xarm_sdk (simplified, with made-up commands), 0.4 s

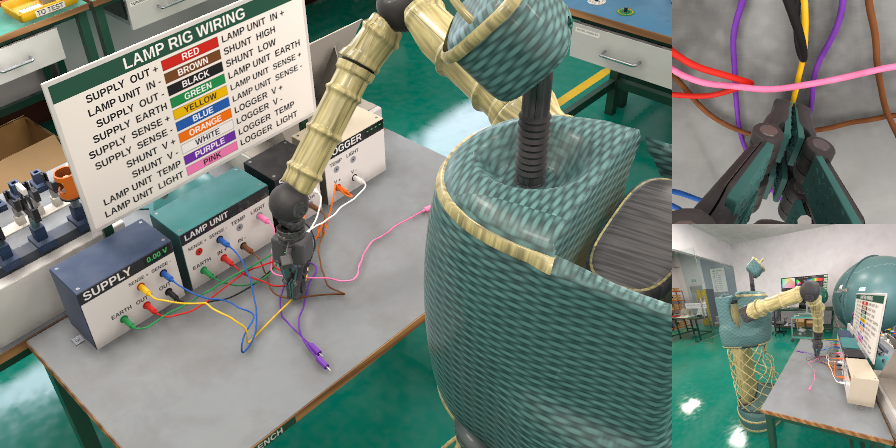R 627 -85 808, -2 10 -100, -98 -21 0, 0. Base. Camera -321 911 2064, 50 -61 -62, -81 -58 -8
arm.set_servo_cartesian([626.9, -85.2, 807.7, 179.8, 5.7, -78.0])
arm.set_gripper_position(3)
base.move(0.0, 0.0, 0.0)

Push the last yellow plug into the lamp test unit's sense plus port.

arm.set_servo_cartesian([627.1, -85.6, 808.4, 179.8, 5.7, -78.0])
arm.set_gripper_position(102)
